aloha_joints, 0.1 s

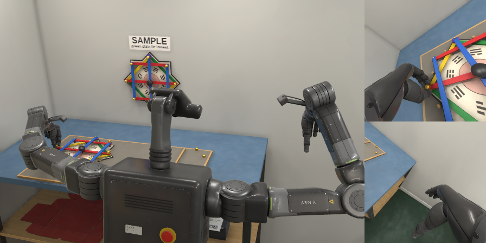R joints 104 81 -30 112 -86 115 -150, 365 -411 277, 0 0 -100, 100 0 0, 96, tips 15 -12 123, 21 106 124, 4 106 125, -13 107 122, -28 104 102. L joints 102 71 -78 43 91 -61 -16, 559 701 43, 0 0 -100, -97 -25 0, 11, tips 15 -33 125, 24 -59 126, 6 -58 125, -10 -41 60, -22 -40 54. Torso joints 140. Base. Camera -858 -352 853, 88 26 -39, 28 -96 -3
[1.779, 1.247, -1.355, 0.757, 1.589, -1.073, -0.275, 0.12, 0.015, -0.033, 0.125, 0.024, -0.059, 0.126, 0.006, -0.058, 0.125, -0.010, -0.041, 0.060, -0.022, -0.040, 0.054, 1.815, 1.412, -0.517, 1.961, -1.494, 1.999, -2.626, 1.00, 0.015, -0.012, 0.123, 0.021, 0.106, 0.124, 0.004, 0.106, 0.125, -0.013, 0.107, 0.122, -0.028, 0.104, 0.102, 0.140, 0.000, 0.000, 0.000]

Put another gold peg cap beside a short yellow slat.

[1.780, 1.248, -1.355, 0.759, 1.590, -1.073, -0.275, 0.21, 0.015, -0.030, 0.125, 0.024, -0.064, 0.126, 0.006, -0.064, 0.125, -0.010, -0.040, 0.063, -0.022, -0.039, 0.056, 1.815, 1.412, -0.517, 1.962, -1.493, 2.000, -2.625, 1.00, 0.015, -0.012, 0.123, 0.021, 0.106, 0.124, 0.004, 0.106, 0.125, -0.013, 0.107, 0.122, -0.028, 0.104, 0.102, 0.140, 0.000, 0.000, 0.000]
